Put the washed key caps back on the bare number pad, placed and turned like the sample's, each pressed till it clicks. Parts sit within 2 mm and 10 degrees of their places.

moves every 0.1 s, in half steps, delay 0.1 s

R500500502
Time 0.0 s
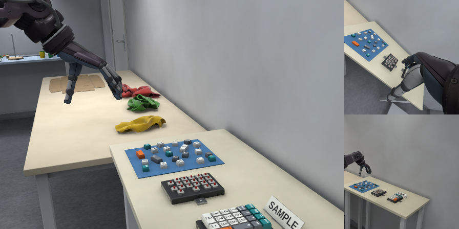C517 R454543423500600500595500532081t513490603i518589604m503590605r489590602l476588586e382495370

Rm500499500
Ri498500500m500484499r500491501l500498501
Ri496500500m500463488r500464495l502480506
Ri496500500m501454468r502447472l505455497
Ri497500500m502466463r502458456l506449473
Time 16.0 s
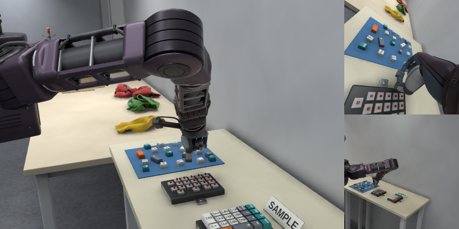C517 R504596458499600499518501598007t514525590i515552591m506537553r492535547l482535543e495516379

R529498436501606498500
R524498447501598498500
R520502454499588497500
R517504461498572499500
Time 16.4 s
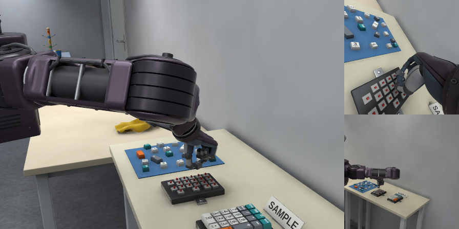C517 R509596446499600500575500566007t514525590i515552591m506537553r492535547l482535543e491529367

R510506469500556500500
R507508481500536500500
R502508492
hold
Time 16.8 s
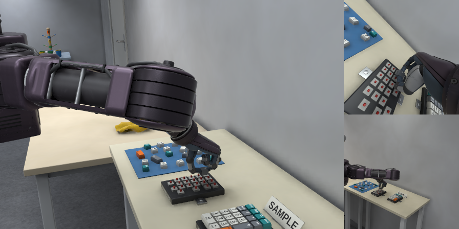C517 R512597440500600501595500532007t514525590i515552591m506537553r492535547l482535543e491531367

R497504501
hold
hold
hold
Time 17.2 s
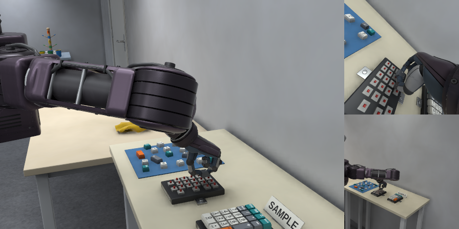C517 R512598439500600500595500530007t514525590i515552591m506537553r492535547l482535543e491532368

R500510500500502500500
R500522500t501505498i501495499r499501499e504502506
R498524499t501504498i501496499r499501500
R499514502m500500501
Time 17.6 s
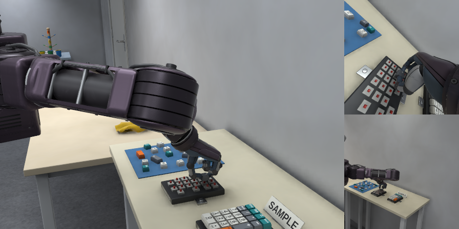C517 R512601439500600500596500529007t515525590i515552592m506537553r491536547l482535543e491532368

R497506501t500503499i500497499r500500501l500499501
Rt500502499i500498499
Rt500501500i500499500l501500500
R499500502t500499500i500501500m500500499r500500499l500501499
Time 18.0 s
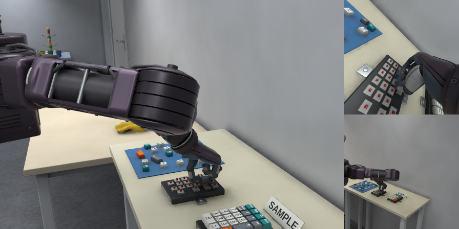C517 R512602439500600500596500529007t515525590i515551592m506537554r491536548l482534544e492533369

Rt500497500i500503500
Rt500496501i500504500
Rt500497500
R497498501t500500499
R494486499497500505500t500501499
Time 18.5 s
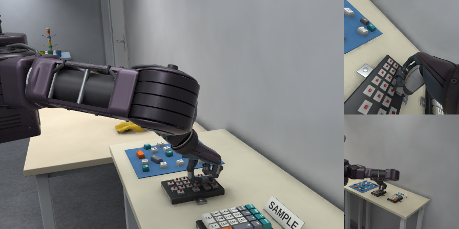C517 R512602439500600500596500529012t515521591i515555592m506537553r491536547l481535543e492533369

R487476496496500509500t500501500
R477478493497500512500i500501500m500499504r500498502l500500501
R469494490497500512500m500500505r500498505l501498503
R478508491m500500505r500498505l501499504
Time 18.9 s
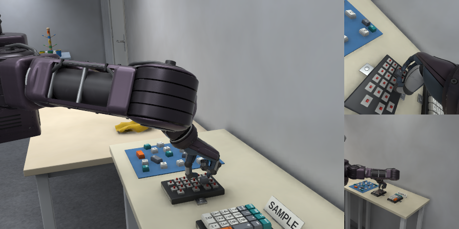C517 R510599438495600499596505529012t515522590i515556592m506537554r491535547l481535543e491531368

R488516497498500504500m500500505r500500503l501498505
R497518501m500500504r500500502
R497518501i499500500r500500502
R497516501i499501501l500500501
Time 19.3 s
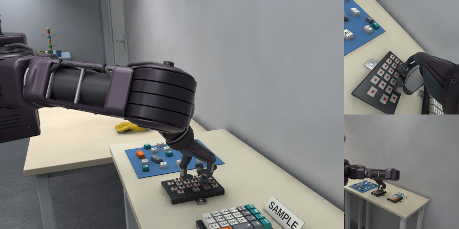C517 R508600437492600498595508529011t515522590i515556590m506537560r491534552l482533548e491531367

Rr500500502l500500501
Ri499502503
Ri499502504
Ri499502505
R496506498i499503505
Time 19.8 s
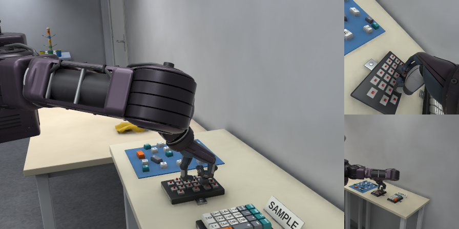C517 R508601437493600498595507529011t515522590i515555589m506537561r491534555l482533550e491532367

R495494497498500499500
R486486506500500496500i499503504
R471482524502502492500
R451484545503502490500i499500500m500500501e526502553
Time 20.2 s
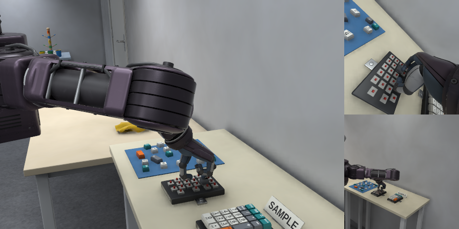C517 R507599437494600498596506529013t515522590i514558594m506537561r491534555l482533550e491532367

R435492564502504492500i501498498e544480593
R426498575502504496500
R420500581501506498500e539396697
R418502580499508497500i500500499e515388725
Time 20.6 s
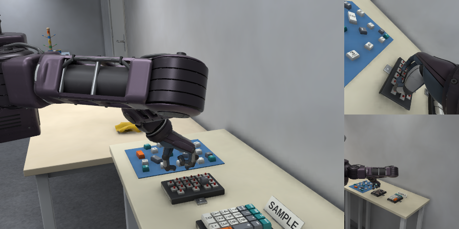C517 R496598448499600500596501527012t515522590i514557593m506537562r491534555l482533550e498528383

R421504575e484414715
R424508570500506500500e468452676
R437512556499504502500e464480629
R453512542499504502500e470496590
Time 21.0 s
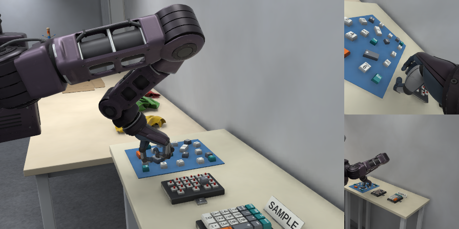C517 R481599463501600500597499523012t515523590i514557592m506537562r491534555l482533550e497512423

R471510528e481500553
R484508514e489504528
R493506505
hold
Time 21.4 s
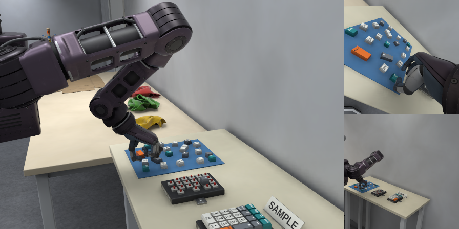C517 R475601469500600500598500521012t515523590i514557592m506537562r491534555l482533550e492511436

R497500501
hold
hold
R497512501
R497524501
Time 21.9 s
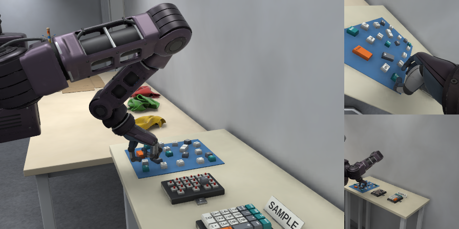C517 R475601469500600500598500521012t515523590i514557592m506537562r491534555l482533550e492512437

R498528499
R498524499e500518509
R497516501
R496510503
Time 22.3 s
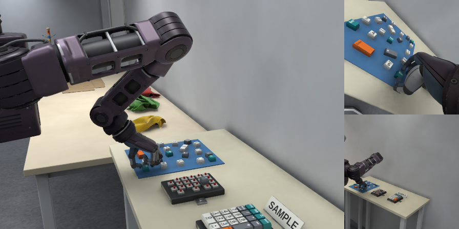C517 R475606469500600500598500521012t515523590i514557592m506537562r491534555l482533550e493516438

hold
hold
hold
Rt500505500i501495500
hold
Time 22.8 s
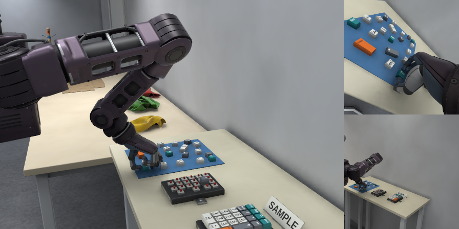C517 R474607469500600500598500521012t515523590i514556592m506537562r491534555l482533550e493517439

Ri500495500
Rt500498500i500499500
Rt500500499i500497498
Rt500503498i501495497m500500497r500500498l500501498
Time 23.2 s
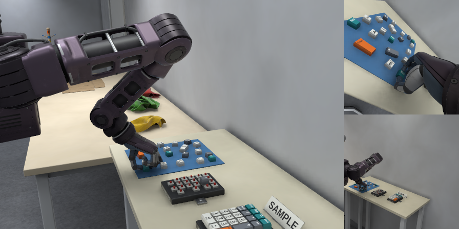C517 R474607469500600500598500521007t515525591i515553592m506537562r491534555l482533550e493517439

Rt500506497i501494497l501500498
Ri501495498r500500497l501500498
R498498499t501507498i501494498m500500497l501500498
R498496499r500500498
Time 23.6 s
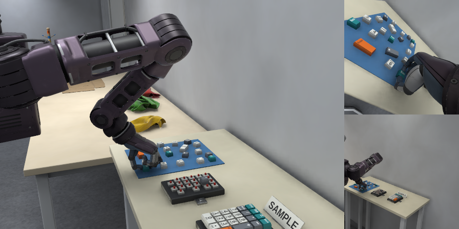C517 R474607469500600500598500521007t514525590i515552591m506537559r492534552l482533547e493517439

R500480500i501493497m500500497r500500498l500500498
R499454502m500500497r500500498
R509442495
R529450487500498500500m500500498r500501498l500501498e505444453
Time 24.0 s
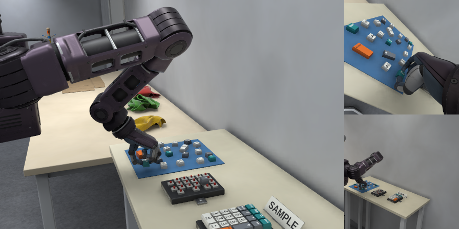C517 R475602469500600500598500521006t515526590i515551592m506537555r492533550l482533545e493514437

R553468473500496500500e511454432
R578484463500494500500t500507497m500501498r500501498e516468412
R593494454500494500500e523490384
R602500452501494498500e526516364
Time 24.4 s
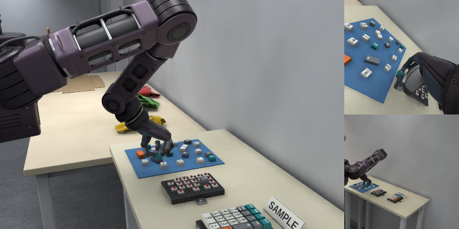C517 R486596463499600500597501524007t515526590i515551592m506538553r492534548l482534544e495505425

R602502450501494498500e522540350
R599502453501494498500e510550356
R587504458e500548382
R569506467498496499500e495540415
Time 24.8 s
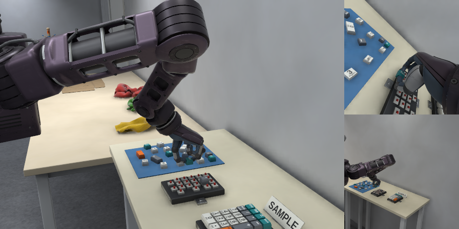C517 R506597454500600500596500528007t514526590i515551592m506538552r492534548l482534543e498510398

R544506479e495530446
R520506492e498524472
R504504497501500498500e499518488
R499502502
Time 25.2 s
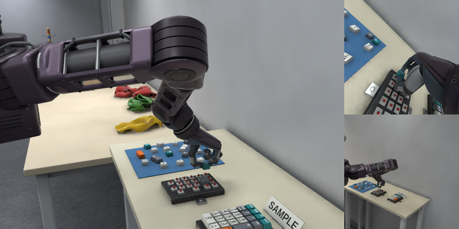C517 R514598450500600499596501529007t514526590i515551592m506538552r492534548l482534543e498517387

hold
hold
hold
R497512501500498500500
R496522503t501505498i501495498r500501499l500501499e503526495
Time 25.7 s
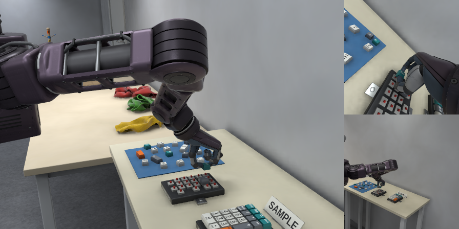C517 R514598450500600500596500529007t514526590i515551592m506538552r492534548l482534543e498518386

R497522501t501504498i501496498e502530496
R499514502t500503498m500499501r500501500l500501500e501524494
R497506501m500499502l500500501e499518493
Rt500503499i500498499m500500501r500500501e499514493
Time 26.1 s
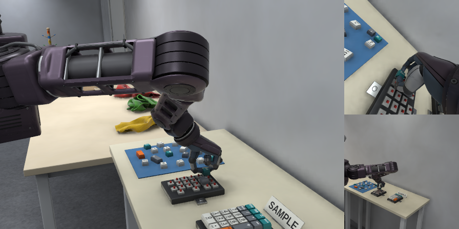C517 R514602450500600500595500530007t515525590i515551591m506538553r492535547l482535543e498522386

Rt500501500i500499500m500501500
Rt500499500i500501500m500501499r500500499l500500499
Rt500496501i500503500r500500499
Ri500504500m500500499
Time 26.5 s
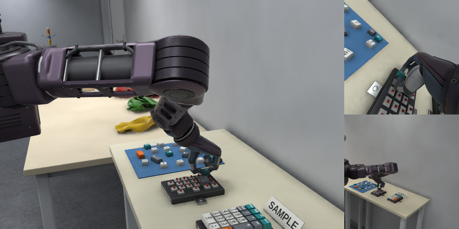C517 R514602450500600500595500530008t514524590i515552592m506538553r492535547l481535543e498524385

Rt500498500
Rm500499504r500500501l500500501
R494486499500500504500t500501500i499501500r500499505l501498505e495502487
R487476494497500510500t500501500m500500505l501499503e493500474
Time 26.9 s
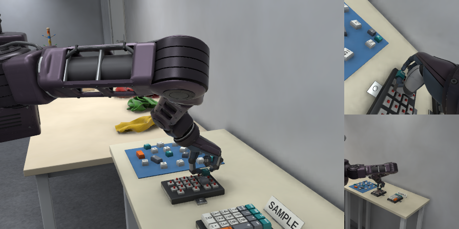C517 R514602450500600500595500530012t514522591i515556592m506537555r492535548l481535543e498524385

R477478489496500513500m499500505l501499505
R471492486497500512500m499500504r500500502
R478508491496500507500m500499504l500499503
R488516497m500500501r500500502
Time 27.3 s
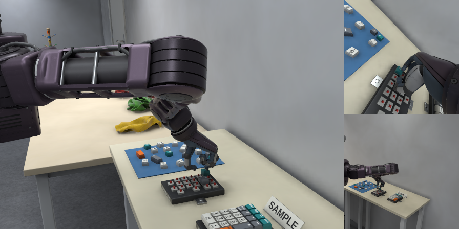C517 R510599448492600498595508530012t514522591i514556592m505537561r492534553l482533549e497523381

R497518501m500500501
R497518501r500500502
hold
hold
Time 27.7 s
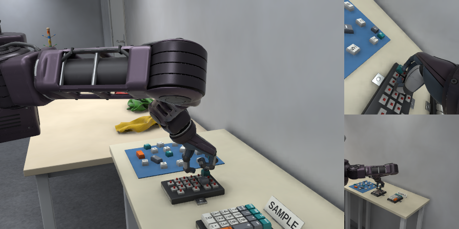C517 R510601448493600498595507530011t514523591i515555590m505537562r492534555l482533550e497524381

Ri499502503
hold
Ri499502504
R496506500499500502500
R496494500500500500500
R489486513500498496500i499502504
R482482536502496492500
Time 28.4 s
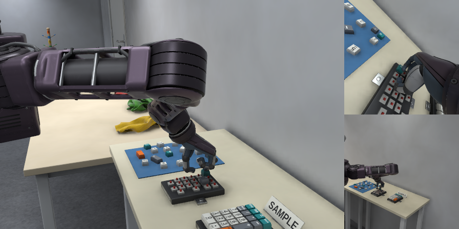C517 R509600448493600498595507530011t514523591i514556592m505537562r492534555l482533550e497525381

R470484566503494490500i500500499e518494564
R461490590502492492500i501499498e521494593
R454496607503490495500e517502615
R452500617501488498500i500499499e510504621
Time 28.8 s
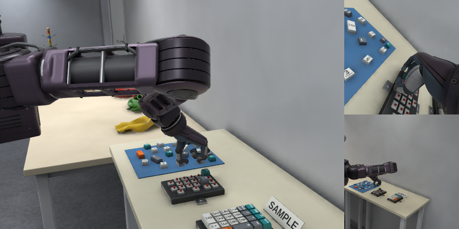C517 R505597458499600499594501533012t514523591i514557593m505537562r492534555l482533550e500524391

R451504619501488498500e499490633
R451506614500488500500e490492624
R456508599500490500500e486500602
R465512576500492500500e486512575
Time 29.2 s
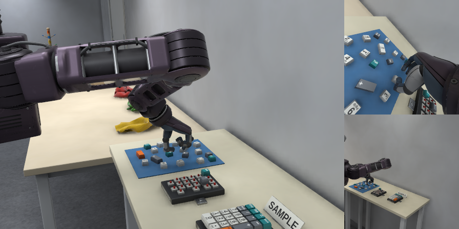C517 R496598480500600500592500540012t514523591i514557592m505537562r492534555l482533550e500523416

R476510553e489512550
R486510533e493510532
R492508516e496508513
R496504507e498502508
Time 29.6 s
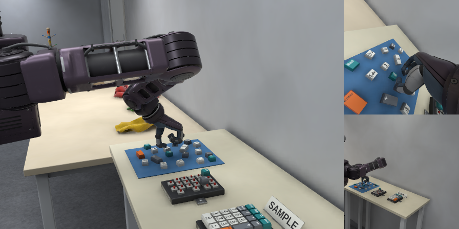C517 R491601492500600499590501543012t514523591i514557592m505537562r492534555l482533550e498525428

hold
hold
R498500499500498500500
R497498501
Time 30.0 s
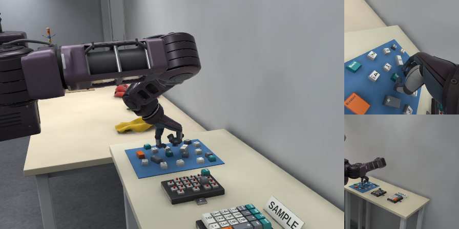C517 R491601493500600500590500543012t514523591i514557592m505537562r492534555l482533550e497525429

hold
R497502501
R498512499
R498522499
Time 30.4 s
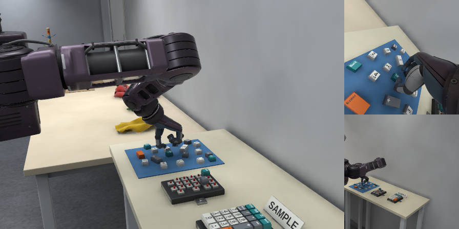C517 R491601493500600500590500544012t514523591i514557592m505537562r492534555l482533550e497526429

R497526501
R497524501
R497516501
R496510500
